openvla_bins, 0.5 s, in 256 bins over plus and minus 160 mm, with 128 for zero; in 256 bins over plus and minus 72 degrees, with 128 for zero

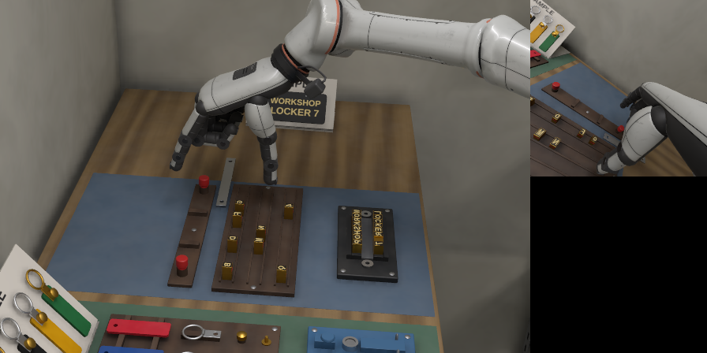R -68 -15 1426, -13 85 51, -99 -15 -1, 92, tips 22 -11 176, 22 143 178, 8 62 106, -14 57 94, -31 55 84. Base. Camera 799, 3 -86 -51

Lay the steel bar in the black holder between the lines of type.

129 113 189 127 137 123 105 128 144 128 128 113 128 128 128 128 128 128 128 128 128 128 128 128 128
